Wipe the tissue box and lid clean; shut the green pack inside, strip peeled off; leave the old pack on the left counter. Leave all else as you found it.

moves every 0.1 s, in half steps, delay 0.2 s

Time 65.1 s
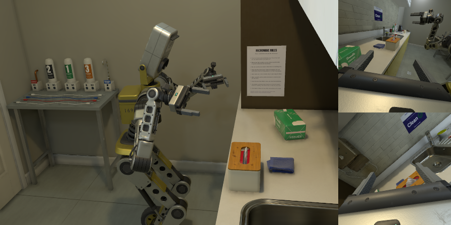C522 R524635601590507458459542419110e454695598 L550667736508507401401511493110e504708828

hold
R500494500 L500494500
R500480500e500480500 L500480500e500482500
R500464500e500466502 L500464500e498464500
R500456500e500458502 L500456500e498454500
R500460500e500460502 L500460500e498458500
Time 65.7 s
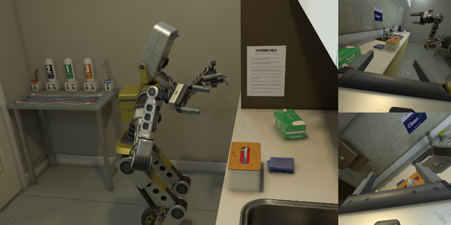C522 R524630601590507458459542419110e454691598 L550663736508507401401511493110e504704828

R500470500e500470502 L500470500e498468500
R500486500
hold
hold
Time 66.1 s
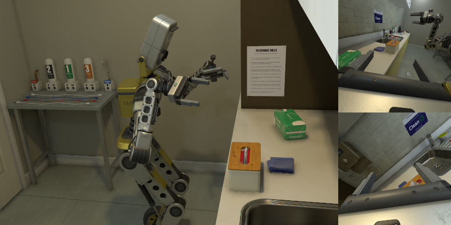C522 R524624601590507458459542419110e455685598 L550656736508507401401511493110e504697828

L500498500
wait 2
L502500500
L506500499501498496500
L512498497502494489500
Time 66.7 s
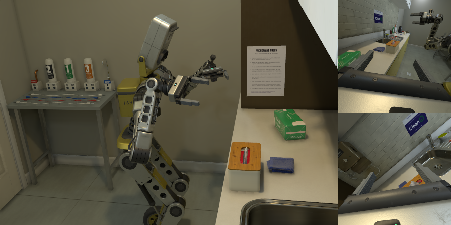C522 R524624601590507458459542419110e455685598 L550656736508507401401511493110e504698828

L518496496504492483500
L523496495505490476500
L529494493506486472500
L533492492507484468500e510490500
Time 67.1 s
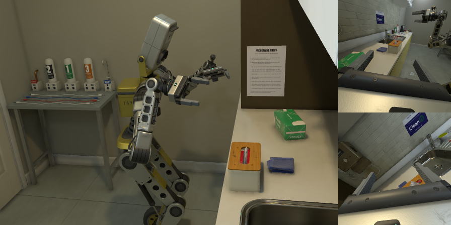C522 R524624601590507458459542419110e455685598 L553656736513508401403521489110e505697828

L537486493507482461500e513486501
L541482492509482453500e516486500
L542476494510480446500e518486498
L544470494513478442500e518486498
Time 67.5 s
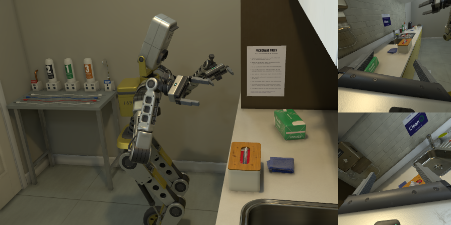C522 R524624601590507458459542419110e455685598 L561654734527508404414546480110e508695827

L542462494514476437500e520484497
L538452495515476431500e522482497
L532444497517476424500e522480497
L526434496518476420500e522478497
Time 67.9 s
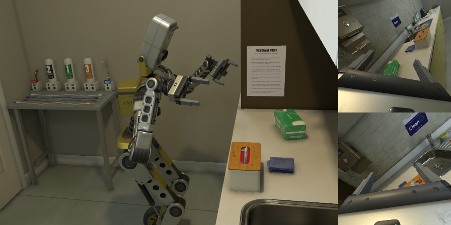C522 R524624601590507458459542419110e455685598 L570647733544501410447581475110e513691827

L516426496519476415500e522476497
L503422493522476409500e522474497
L487418489523476404500e522472497
L472416486524476402500e522470497
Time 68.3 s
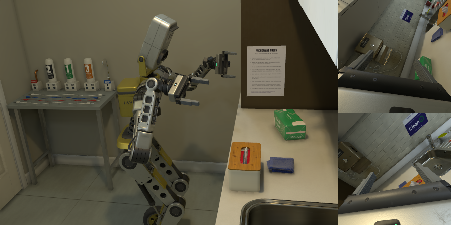C522 R524624601590507458459542419110e455685598 L574632732554482418508598484110e518686826

L459420481525476398500e522470497
L443428476527476395500e520468497
L429436469526476393500e518466500
L418448466526478391500
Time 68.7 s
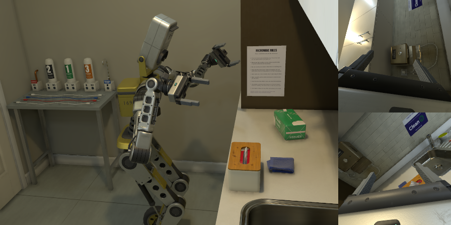C522 R524624601590507458459542419110e455685598 L567615728546458421574567508110e522679825

L411466461527480389500
L408484458527482389500
L408502456527482389500
L410520457527484389500
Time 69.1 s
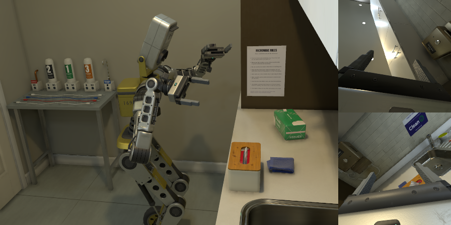C522 R524624601590507458459542419110e455685598 L549605720519447417595489528110e526672825

L417538460528486391500e508466500
L429552461526486393500
L444564464527488395500
L456572469527490397500
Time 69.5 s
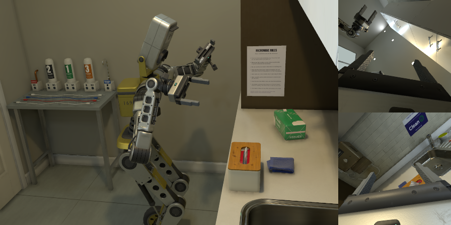C522 R524624601590507458459542419110e455685598 L531611711490462408552419527110e528664825

L472578476528492401500e503468503
L488580482530494407500
L501578487529494411500
L511574495528496416500
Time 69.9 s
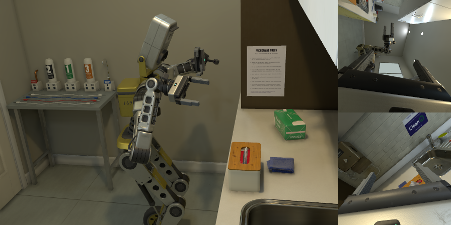C522 R524624601590507458459542419110e455685598 L523626705480494402479403510110e529657825

L520568499527496422500
L530560503526496428500
L535552508526496434500
L538544512525498441500
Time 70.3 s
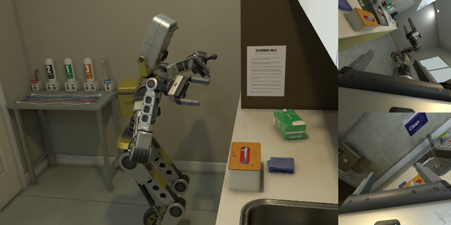C522 R524624601590507458459542419110e455685598 L526642704489525404427432491110e528651825

L536534512523498447500
L536528512520498454500
L531522511518498461500
L529516512515498468500
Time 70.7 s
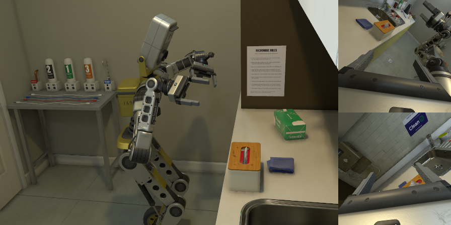C522 R524624601590507458459542419110e455685598 L533650706505542410406471481110e528647825

L523510509513498474500
L518508508510498481500
L512504506506498488500
L505502503503498493500
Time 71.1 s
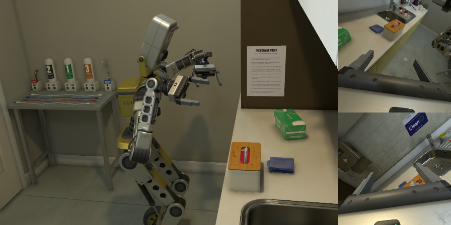C522 R524624601590507458459542419110e455685598 L539654708517549415402495478110e528645825

hold
hold
hold
hold
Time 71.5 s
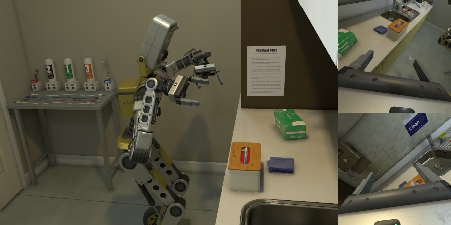C522 R524624601590507458459542419110e455685598 L540654709520550416403500477110e528645825

R504504501500498502500
R510508500501496506500
R518514498500492508500e509502502
R522518499501490512500e517504502
R527522502501488514500e519502502
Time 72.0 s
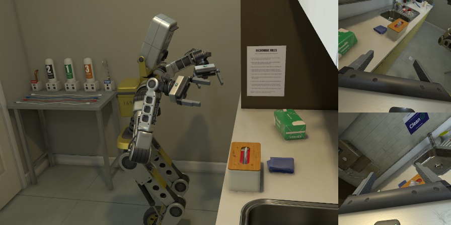C522 R526625601591510461460541418110e455685598 L540654709520550416403500477110e528645825

R534526504500484516500e518502500
R538530505500480518500e521502501 Le497496503
R543534508501478520500e525500500
R546538514499474521500e525500502
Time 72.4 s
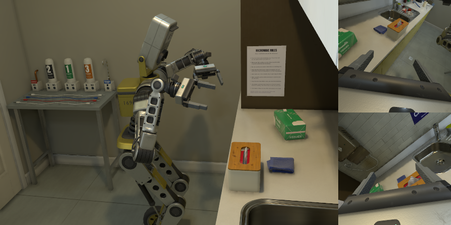C522 R533631601593522471465537414110e459685598 L540654709520550416403500477110e528645825

R550540519497470523500e529500501
R553542523495468524500e533496502
R554544529495464524500e538496504
R554544537495460524500e540494503
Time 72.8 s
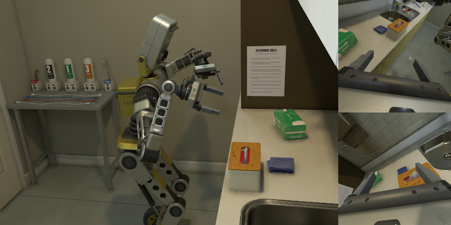C522 R543639605592537491479530407110e466685599 L540654709520550416403500477110e527644825

R553544541495458522500e540490503
R552544545493456522500e540488503
R551544550492452520500e542486505
R547542553492450518500
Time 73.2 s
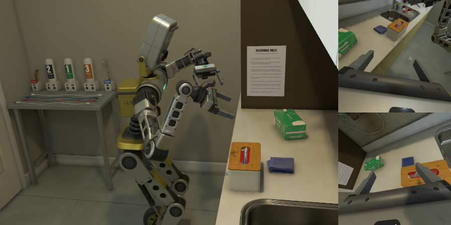C522 R555649614583553516504524403110e474683599 L540654709520550416403500477110e527644825

R541540554493450516500
R537538553493450514500e540474505
R535536551493450514500e538472505
R530532548493452512500e538468505
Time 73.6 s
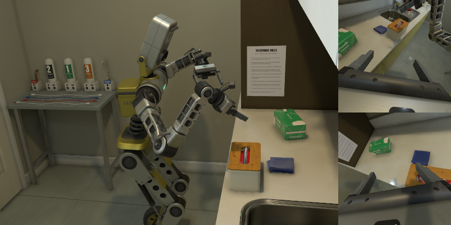C522 R564658625565564541536522409110e483679601 L540654709520550416403500477110e527644825

R525528546494452510500e539466507
R521526538496454507500e537464508
R520522532495458505500e532460507
R518518525495462503500e529462508
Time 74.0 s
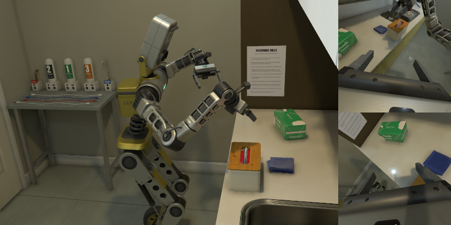C522 R570664635541571558564522427110e492671602 L540654709520550416403500477110e527644825

R516514517496464501500e527460508
R514510509498468500500e522456507
R513506501498472499500e520458508
R511500493497476497500e518454506
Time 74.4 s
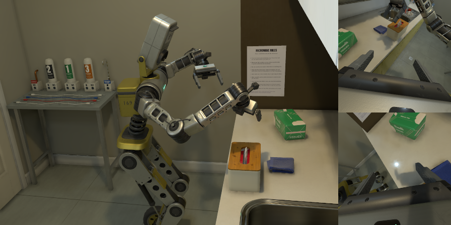C522 R574667639524573564582521446110e498662604 L540654709520550416403500477110e527644825

R509496488497478497500e516454507
R510492481497482495500e512458509 Le500500500
R509490477497486495500e512460509
R509486475498488492500e504460507
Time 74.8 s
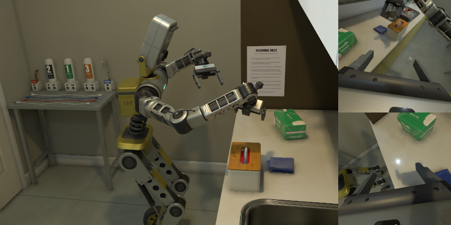C522 R576666636515574566590518460110e501653606 L540654709520550416403500477110e527644825

R506484472498490490500e505460505
R505482470498492490500e499466506
R503480470498494490500e503472505
R503480470496496491500e501474506
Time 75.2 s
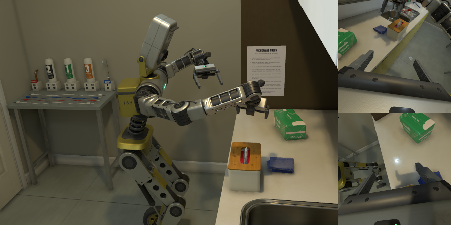C522 R577663630514574566594512467110e502645607 L540654709520550416403500477110e527644825

R502480473496498491500e499474502
R500480475496498491500e494476501
R501482477498498492500e499480504
R502486481499498494500e499484506
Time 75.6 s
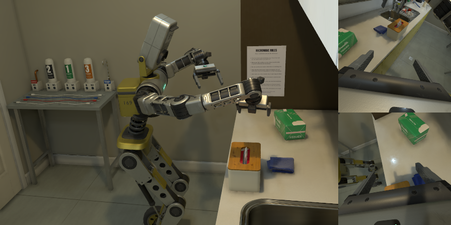C522 R578659625518574565595504469110e502640608 L540654709520550416403500477110e527644825

R501490485499500496500
R500492490499500496500
hold
hold
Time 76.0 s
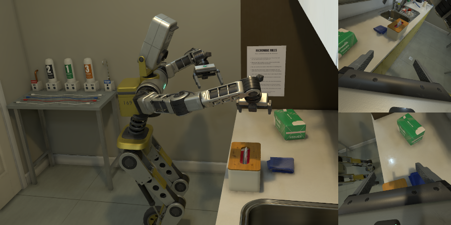C522 R578656621520574564595500470110e502637609 L540654709520550416403500477110e527644825

hold
B502500503
R500500500 B508500513
B518500529
R505502503 L504502501 B527501546
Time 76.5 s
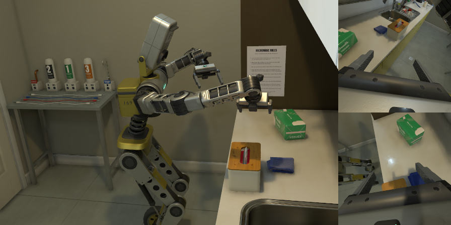C522 R580656623519574564596500471110e505637609 L541654710521550416403500476110e527644826

R505502505 L505502503 B535502559
B539503566
B540502567
B537502562
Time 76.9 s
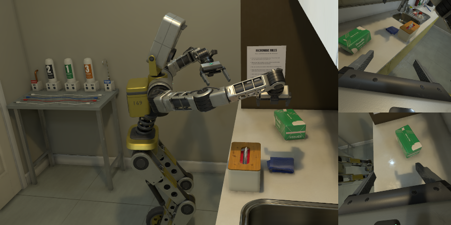C522 R609656644509574567599500487110e536637619 L556654724534550421408500461110e523644836

B532502553
B524501540
B513500523
R497498497
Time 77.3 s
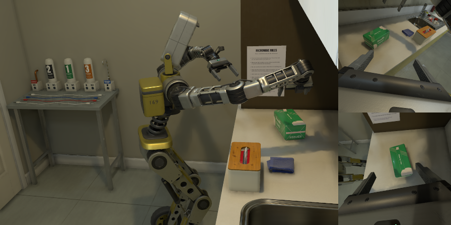C522 R634656670497574567600500504110e566637633 L569654740546550427416500446110e518644846

R496498493 L497498495
hold
hold
R500500502
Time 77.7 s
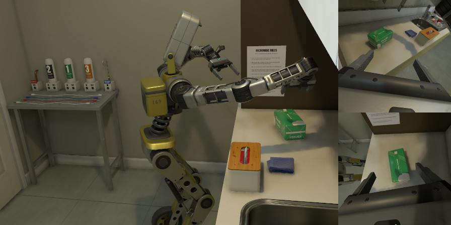C522 R635656671497574567600500505110e568637634 L569654741547550428416500445110e518644846

hold
hold
hold
R501540512
R502580524
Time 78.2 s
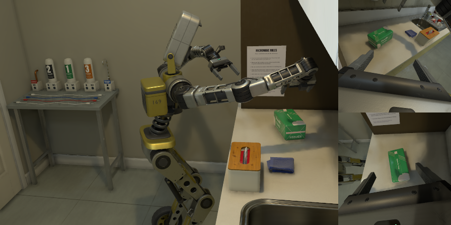C522 R635656672497574567600500505110e568637634 L569654741547550428416500445110e518644846

R502600528
R503596530
R503596530
R503594530
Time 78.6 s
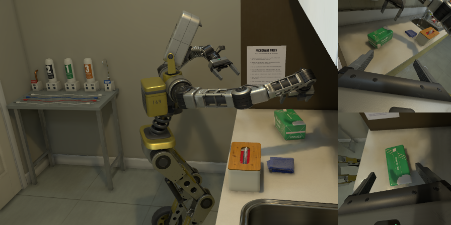C522 R635675678497574567600500505110e567646630 L569654741547550428416500445110e518644846

R501582531
R499566533
R500550535
R498542535498502500500
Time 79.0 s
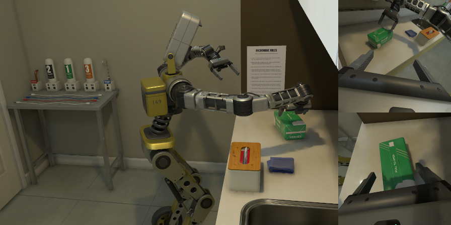C522 R636692684497574567600500505110e567653630 L569654741547550428416500445110e518644846

R498540535e508504508
R499536533e507504511
R501522520
R499508506
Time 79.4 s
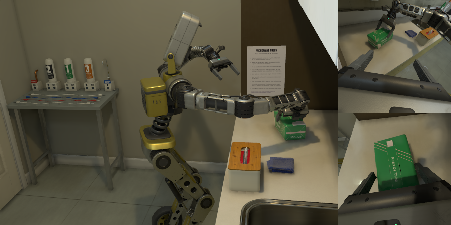C522 R635701692497575567600500504110e569655632 L569654741547550428416500445110e518644846

hold
R500498500
R500500500500500500497
hold
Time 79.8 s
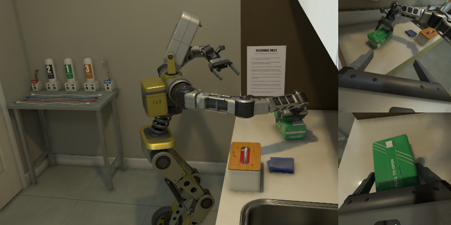C522 R635702693497575567600500504110e569656632 L569654741547550428416500445110e518644846

R500500500500500500497
hold
R500500500500500500497
hold
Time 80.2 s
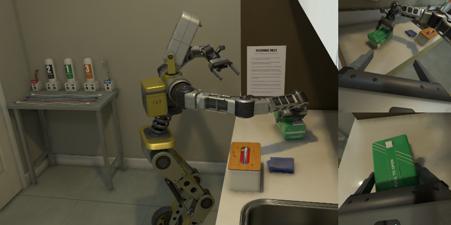C522 R635702693497575567600500504104e569656632 L569654741547550428416500445110e518644846

R500500500500500500497
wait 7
R495496497
R474476484500502500500
R449458465500506500500
R427464449502510500500
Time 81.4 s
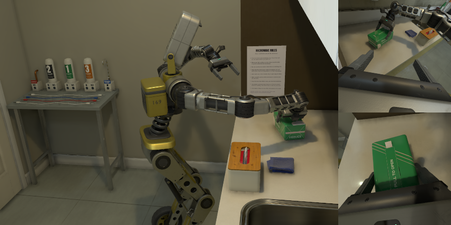C522 R634702692497575566600500504102e567655629 L569654741547550428416500445110e518644846

R413484442502512500500
R405496438500512500500
R403498438500512502500
R403500438500512502500
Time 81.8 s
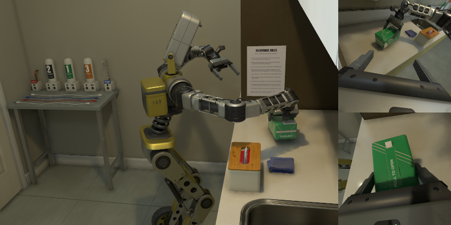C522 R618696681503574567600499496102e549654611 L569654741547550428416500445110e518644846

R405500438500512502500
R405500438500512502500
R405500438500512500500
R408504439500512500500
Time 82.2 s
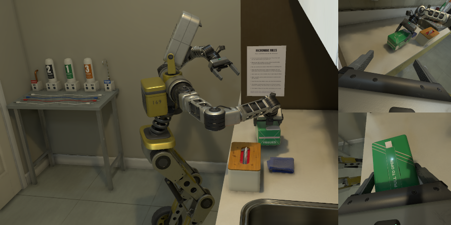C522 R598696668510574566599500486102e524655600 L569654741547550428416500445110e518644846

R417510443500512502500e386508494 Le500498500
R441524460
R466534477
R486526491
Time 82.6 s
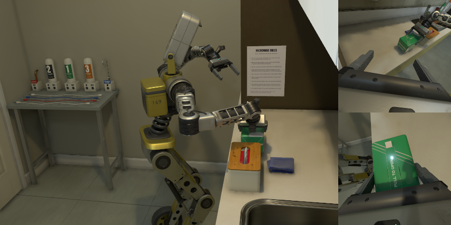C522 R580697656516574565597500477102e501656598 L569654741547550428416500445110e518644846

R495510497500500500500
hold
hold
R502500500500500500510
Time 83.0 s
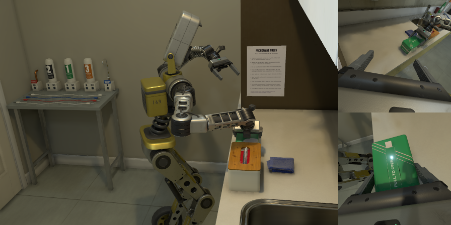C522 R577702654515574565597500477102e499656599 L569654741547550428416500445110e518644846

hold
R500500500
hold
hold
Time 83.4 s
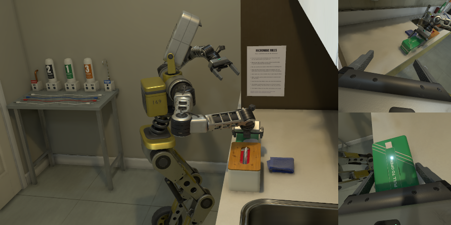C522 R577702654515574565597500477110e499656598 L569654741547550428416500445110e518644846

hold
R499496496
R496470472
R493444444
R501442426498500500500
R516454418494500501500
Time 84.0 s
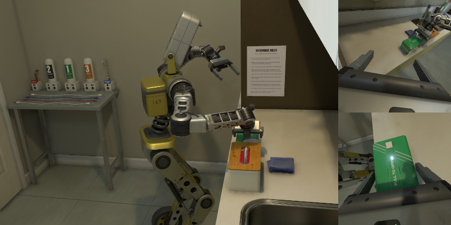C522 R576699652515574565597500477110e498656599 L569654741547550428416500445110e518644846

R531468415492500502500e532500497
R541480412492500502500e549504497
R545484411490500502500
R545486411490498502500
